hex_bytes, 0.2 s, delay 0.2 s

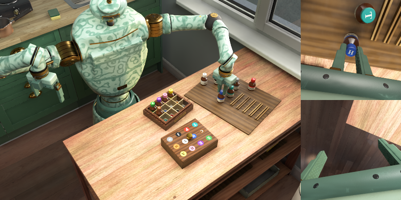R -457 908 946, 0 100 1, 94 0 -34, 110. L 324 1151 1198, -1 100 0, 70 1 -72, 21. Base. Camera 1237, -3 71 71, 100 4 0

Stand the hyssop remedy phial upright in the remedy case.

8008008008008008000007807C462A800800800E47800800800
